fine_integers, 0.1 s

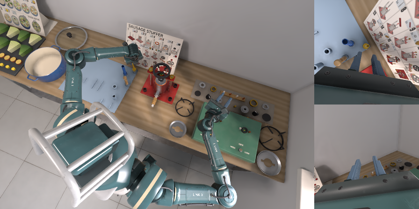R 629 -282 331, 99 -6 -10, -6 -100 0, 35. L 572 341 178, 17 29 -94, 89 -46 2, 30. Base. Camera 137 -178 1081, 29 20 -93, 61 -80 2
62888,-28216,33121,23009,-768,20781,3550,57178,34150,17841,-25165,-15279,-4523,2958,0,0,0

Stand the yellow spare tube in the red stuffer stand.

62872,-28231,33135,23004,-769,20790,3549,57685,35095,15839,-25382,-14776,-4533,2958,0,-12,-2
